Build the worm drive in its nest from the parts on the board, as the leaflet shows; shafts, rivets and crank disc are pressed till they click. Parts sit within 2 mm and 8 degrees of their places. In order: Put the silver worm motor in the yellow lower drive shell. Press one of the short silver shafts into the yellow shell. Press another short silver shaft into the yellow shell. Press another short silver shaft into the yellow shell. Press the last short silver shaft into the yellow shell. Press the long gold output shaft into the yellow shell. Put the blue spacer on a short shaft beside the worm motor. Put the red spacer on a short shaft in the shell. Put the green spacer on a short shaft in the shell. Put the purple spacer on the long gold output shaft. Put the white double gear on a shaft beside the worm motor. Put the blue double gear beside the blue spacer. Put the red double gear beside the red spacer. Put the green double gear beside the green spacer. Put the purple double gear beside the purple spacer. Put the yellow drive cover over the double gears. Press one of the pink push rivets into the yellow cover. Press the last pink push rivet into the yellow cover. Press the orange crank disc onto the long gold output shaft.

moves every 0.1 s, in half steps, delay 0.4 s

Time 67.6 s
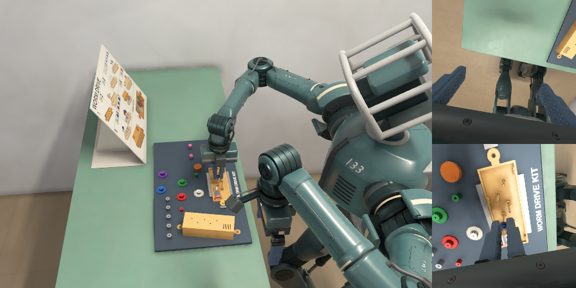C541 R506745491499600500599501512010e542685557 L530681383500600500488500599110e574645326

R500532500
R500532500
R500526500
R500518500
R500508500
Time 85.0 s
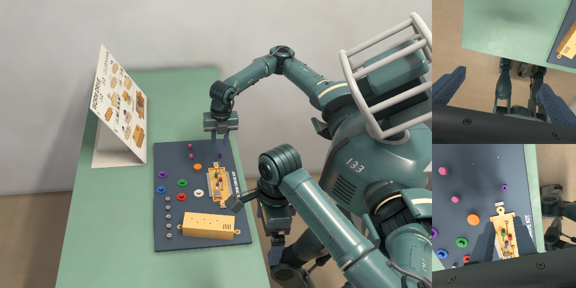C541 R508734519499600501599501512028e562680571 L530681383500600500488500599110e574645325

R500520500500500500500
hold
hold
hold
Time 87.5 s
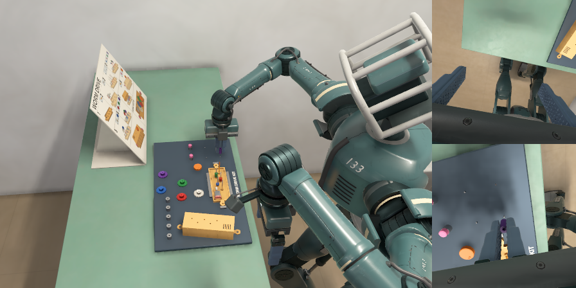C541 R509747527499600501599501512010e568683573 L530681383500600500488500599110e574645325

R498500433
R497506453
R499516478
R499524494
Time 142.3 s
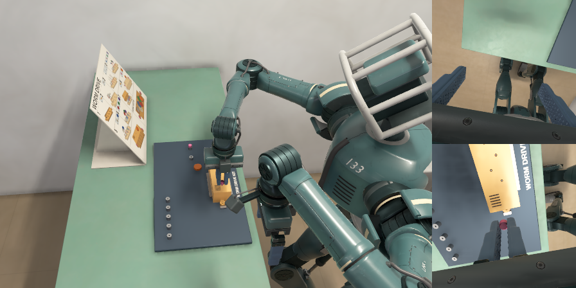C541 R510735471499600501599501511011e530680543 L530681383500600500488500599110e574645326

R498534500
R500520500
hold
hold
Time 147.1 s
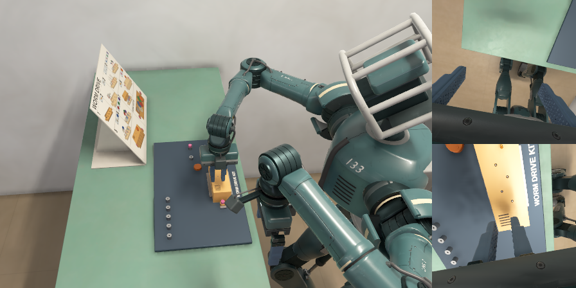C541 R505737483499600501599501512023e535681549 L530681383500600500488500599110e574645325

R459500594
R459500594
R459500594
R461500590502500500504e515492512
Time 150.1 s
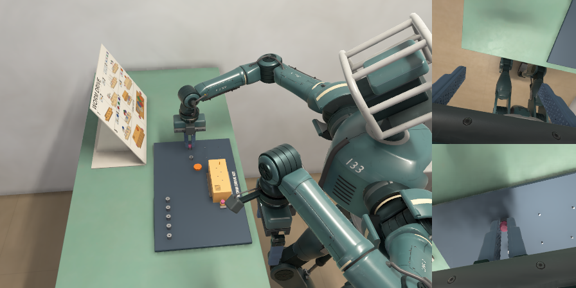C541 R481752538499600501599501512011e551685564 L530681383500600500488500599110e574645326

R529426473
R546454455
R561482441e519490512
R568496434e519494510
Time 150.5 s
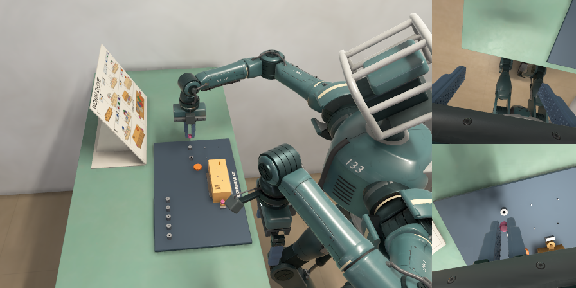C541 R482738538499600501599501511011e552682565 L530681383500600500488500599110e574645325

R570502434e513498508
R561516443e507504507
R546528455e504508502
R525542475e500508500
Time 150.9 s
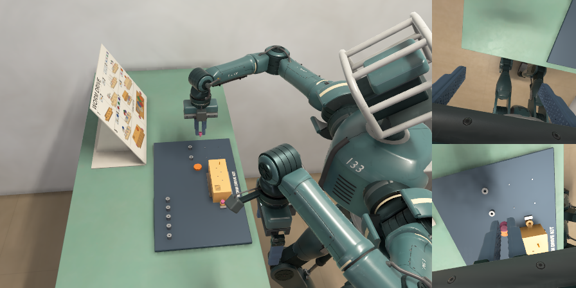C541 R493730527499600501599501511011e556679567 L530681383500600500488500599110e574645325

R509550491
R502552498
R502550500
R500544500
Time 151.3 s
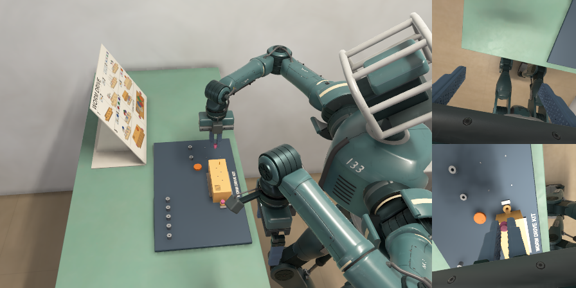C541 R505735515499600501599501511011e558680569 L530681383500600500488500599110e574645325

R498534500
R500520500
hold
hold
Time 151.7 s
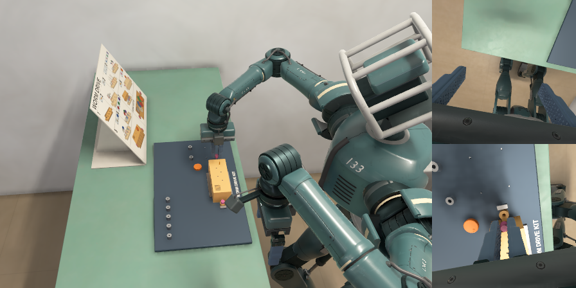C541 R505745515499600501599501511011e558682568 L530681383500600500488500599110e574645325

hold
R500506500
R500514498
R498516498
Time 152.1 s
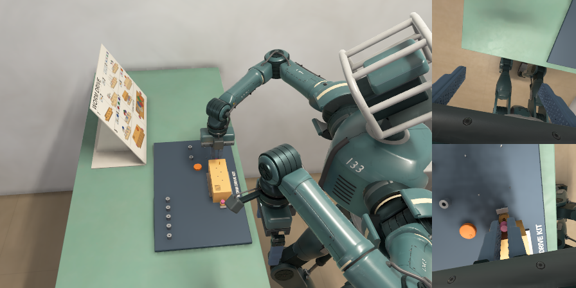C541 R505749515499600501599501511011e557683568 L530681383500600500488500599110e574645325

R498512500
R500510500
R500512500
hold
hold
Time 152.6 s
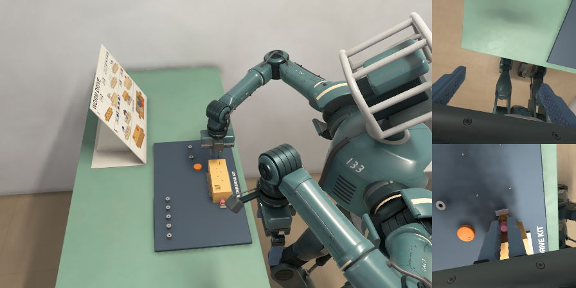C541 R505751515499600501599501511011e557684568 L530681383500600500488500599110e574645325

hold
hold
R500506500
R500510500
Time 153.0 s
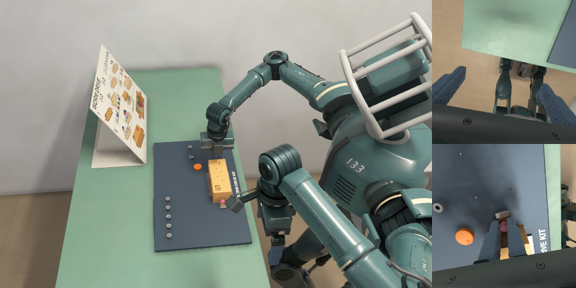C541 R505753515499600501599501512011e557684568 L530681383500600500488500599110e574645325

R500514500
R500516500
R500518498
R500516498
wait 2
R500510498
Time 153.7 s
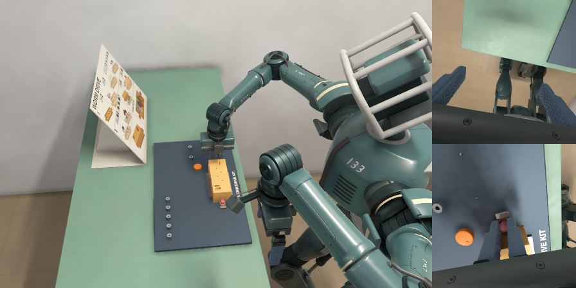C541 R505753515499600501599501511011e557684568 L531681383500600500488500599110e574645325

R500504498
R500498498
R500492498
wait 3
R500502498
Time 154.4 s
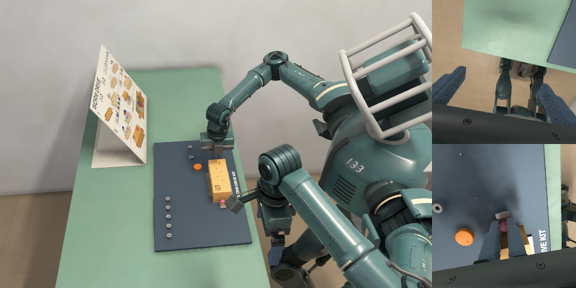C541 R505753515499600501599501511011e557684568 L530681383500600500488500599110e574645325

R500506498500500500510
R500504498500500500507
R500502500
hold
hold
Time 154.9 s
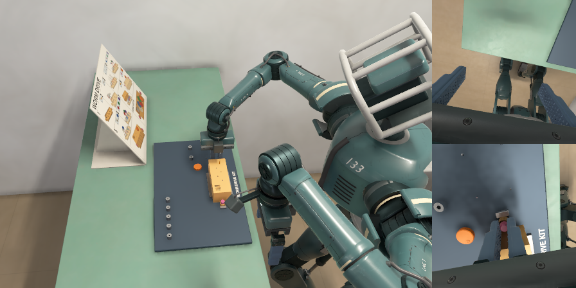C541 R505752515499600501599501511011e557684568 L530681383500600500488500599110e574645325

hold
R500482500
R500462500
R500444500
R498434500500502498507
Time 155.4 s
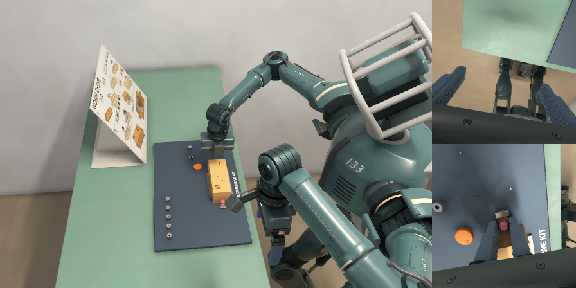C541 R505753515499600501599501512018e557685568 L530681383500600500488500599110e574645325

R484444498500518500500
R469464492500540500518
R451484488500560498500e460490477
R441496485500572500512
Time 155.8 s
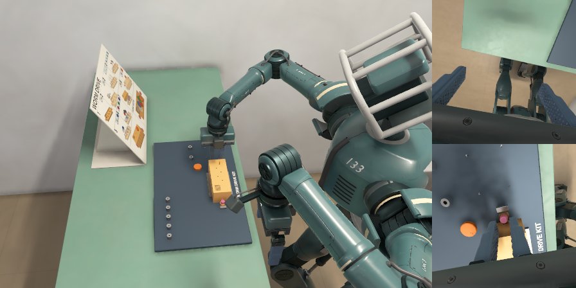C541 R505746515499600501599501511018e557683568 L530681383500600500488500599110e574645325

R445508487500568500500
R457516491500556500500
R474524495500532502500
R490528497500512502500
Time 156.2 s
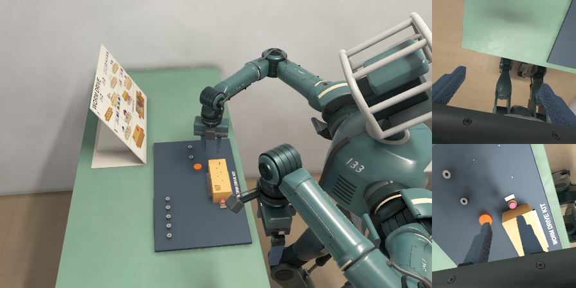C541 R498737513500600501599501484038e552680565 L530681383500600500488500599110e574645325

R500520500
R500508500
hold
hold
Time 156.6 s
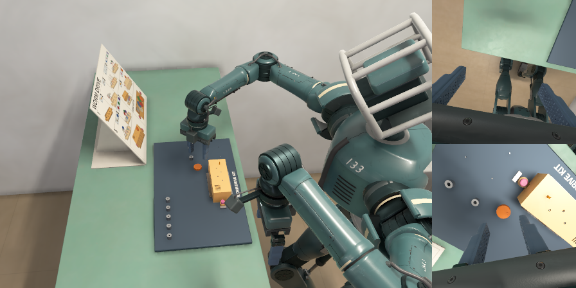C541 R489741511499600501584501445046e545682560 L530681383500600500488500599110e574645325

R500516500500500500494
R500534500500500500493
R500542500
R500540500
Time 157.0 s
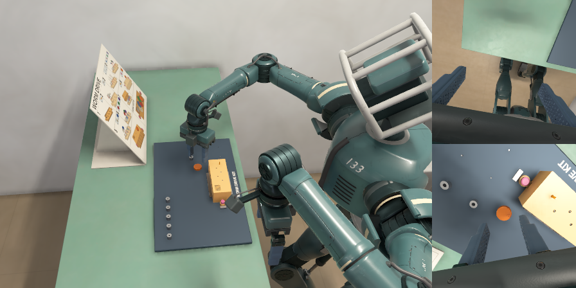C541 R489742511499600501583501445046e546682560 L530681383500600500488500599110e574645325

R500536500
R500530500
R500518500
hold
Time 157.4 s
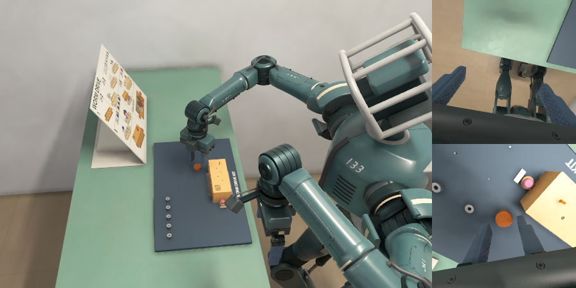C541 R489749511499600501583501445039e545684560 L530681383500600500488500599110e574645325

hold
R500500500500500500461
hold
hold
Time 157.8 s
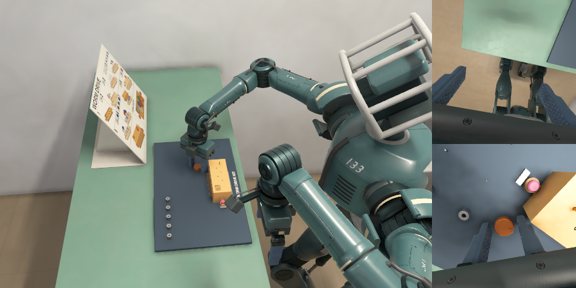C541 R489755511499600501584501445039e545687559 L530681383500600500488500599110e574645325

hold
hold
hold
hold
hold
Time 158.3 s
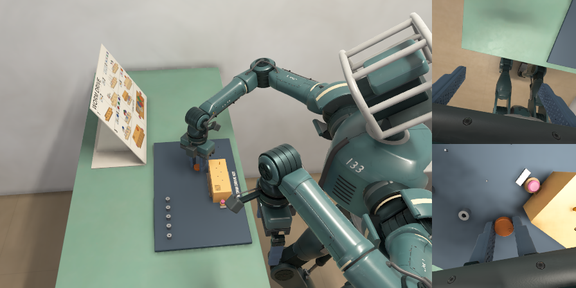C541 R489755511499600501583501445027e545687559 L530681383500600500488500599110e574645325

R500482500
R500460500
R500434500500498500500
R502420498500490500500
R510428497500458500500e505470507
R519446496500428500500
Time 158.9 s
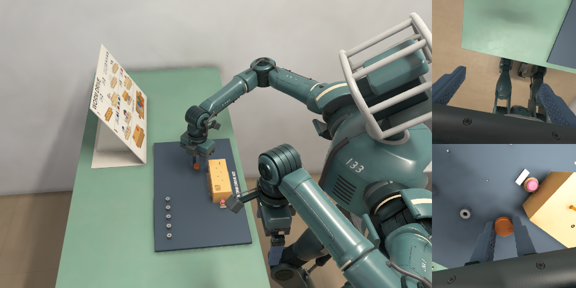C541 R489752511499600501584501445026e545686559 L530681383500600500488500599110e574645325

R521472494500412500500
R521492492500404500500
R523500495500402498500
R523500495500404498500
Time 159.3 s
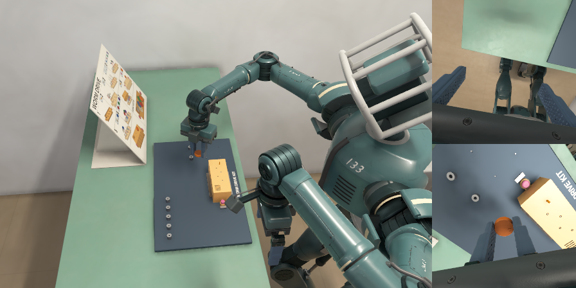C541 R490737511499600501593501465026e546681561 L530681383500600500488500599110e574645325

R523500493500404500500
R523500493500404500500e509494509
R523500495500404500500
R523500495500402498500
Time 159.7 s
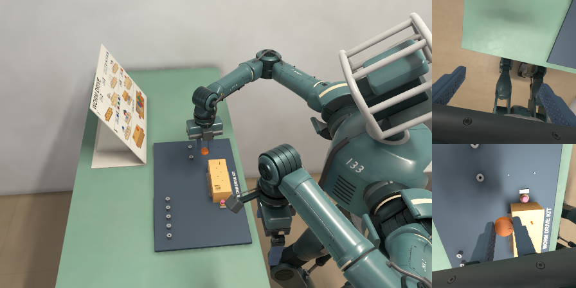C541 R496734509499600500590500543026e549680563 L530681383500600500488500599110e574645325

R523500493500402498500
R523500493500404500500
R523500495500404500500
R521500494500408500500
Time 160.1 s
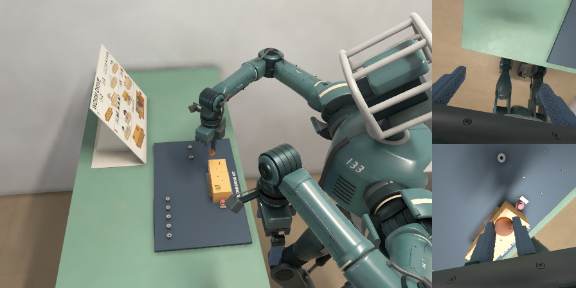C541 R500734508499600500546500589026e550680564 L530681383500600500488500599110e574645325

R517502494500422500500e505496505
R513504495500440500500e504494504
R508514499500466500500
R504524500500486500500
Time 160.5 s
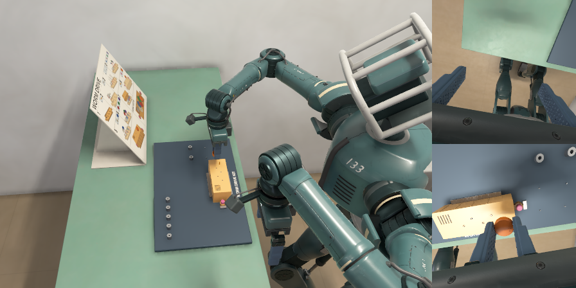C541 R505734506500600501475499597026e552680565 L530681383500600500488500599110e574645325

R500518500
hold
hold
hold
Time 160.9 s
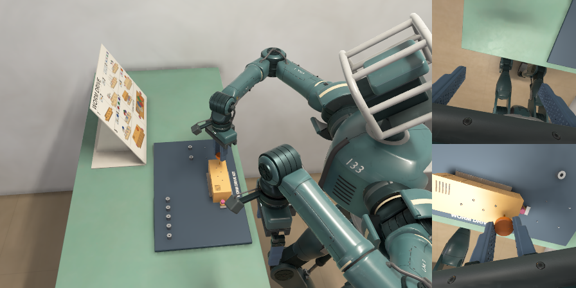C541 R508737506500600501441499581026e553680566 L530681383500600500488500599110e574645325

R500508500
R500518500
R500520502
R500516502
R500508500
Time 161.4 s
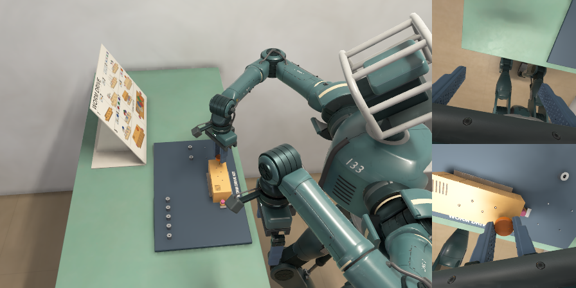C541 R508738505499600501440499580026e553681566 L530681383500600500488500599110e574645325

hold
hold
R500508500
R500512500
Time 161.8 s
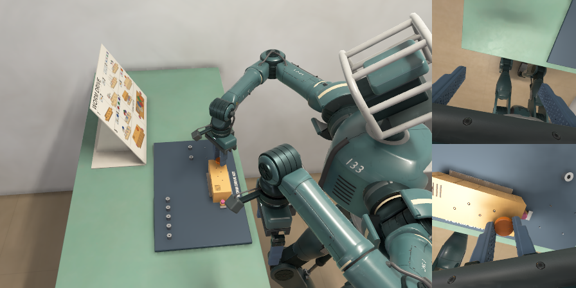C541 R508742506499600501440499580026e553682566 L530681383500600500488500599110e574645325

R500516500
R500518500
R500518500
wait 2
R502510500
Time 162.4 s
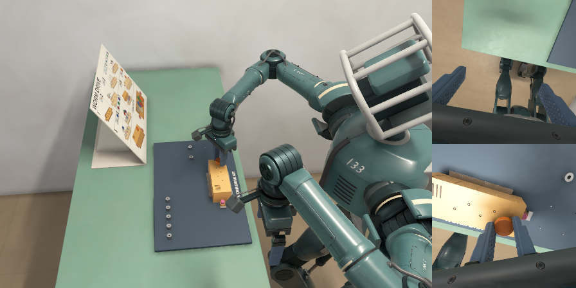C541 R507742506499600501440499580026e553682565 L531681383500600500488500599110e574645325

R502504500
R500498500
R500492500
hold
R500494500
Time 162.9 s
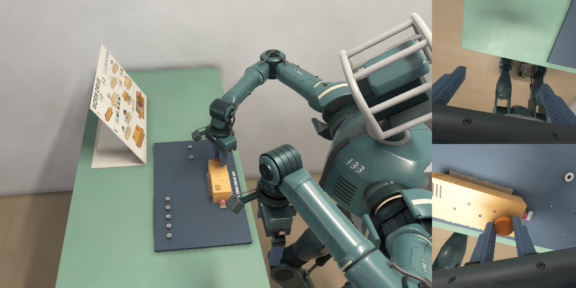C541 R508742506499600501440499580026e553682565 L531681383500600500488500599110e574645325

hold
hold
R500504500
R500508500500500502510
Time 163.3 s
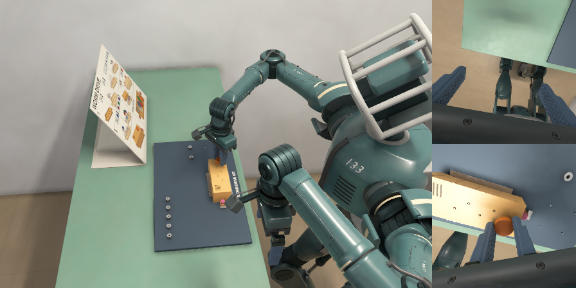C541 R508741506500600501440499580026e553682565 L530681383500600500488500599110e574645325

R500506500500500500507
hold
hold
hold
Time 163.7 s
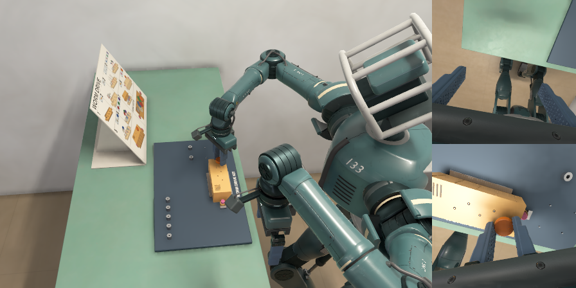C541 R508742506499600501440499580030e553682566 L530681383500600500488500599110e574645326

hold
R500486500498500500508
R500468500500500500521
R502458500
R506454503500500500520
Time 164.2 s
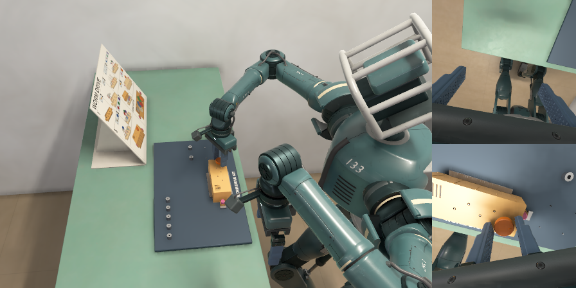C541 R508742506499600501440499580033e553682565 L530681383500600500488500599110e574645326

R509454507
R517458510500500500515
R525462513
R530464516500500500516
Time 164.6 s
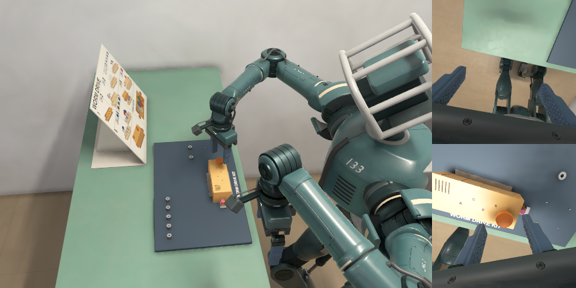C541 R508733506499600501440499580063e553680566 L530681383500600500488500599110e574645325

R534466518
R536468522500500500516
R536466522
R536468520500500498511
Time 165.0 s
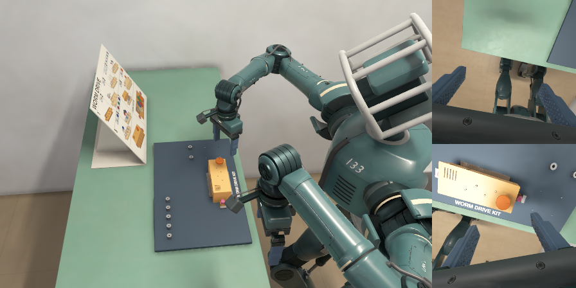C541 R513725509499600500441499580087e558678569 L530681383500600500488500599110e574645325

R530474516
R523480513
R513488508
hold
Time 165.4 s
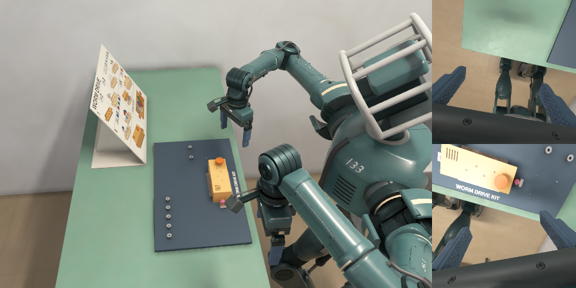C541 R520718513499600500441499580107e564677572 L530681383500600500488500599110e574645325

hold
hold
hold
hold
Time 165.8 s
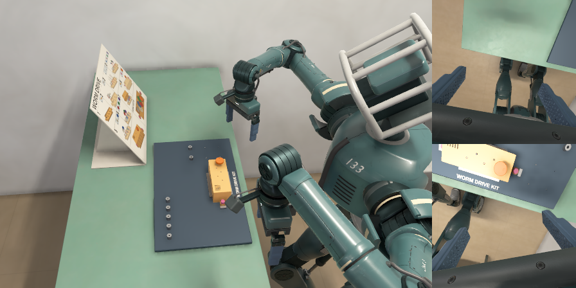C541 R524714515499600500441499580110e569676573 L530681383500600500488500599110e574645325

hold
hold
hold
hold
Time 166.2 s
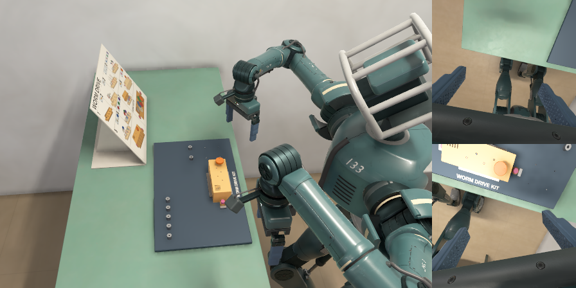C541 R524714515499600500441500580110e569676573 L530681383500600500488500599110e574645325

hold
hold
hold
hold
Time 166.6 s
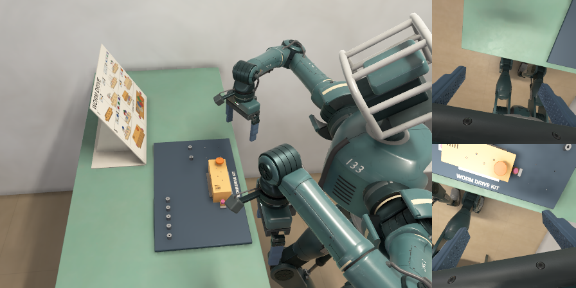C541 R524714515499600500441500580110e569676573 L530681383500600500488500599110e574645325

done
